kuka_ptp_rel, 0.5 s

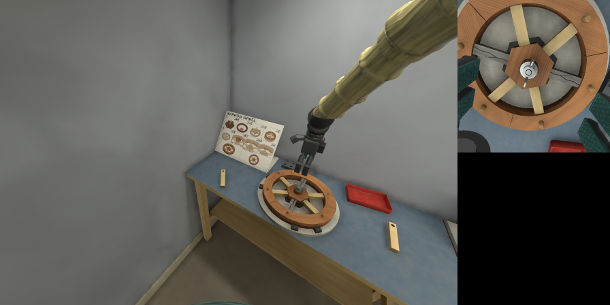R joints 147 3 0 105 -4 -42 118, 733 -245 196, 1 0 -100, 90 -45 1, 112. Torso joints 649. Base. Head 8 35. Camera 138 12 657, 81 11 -57, 14 -99 0

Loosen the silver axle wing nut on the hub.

PTP_REL {A1 2.05, A2 1.76, A3 -3.14, A4 3.51, A5 0.07, A6 1.44, A7 -0.81}
GRIP(112.0)
SET_base({forward 14.4, left 0.3, turn_left 2.31})
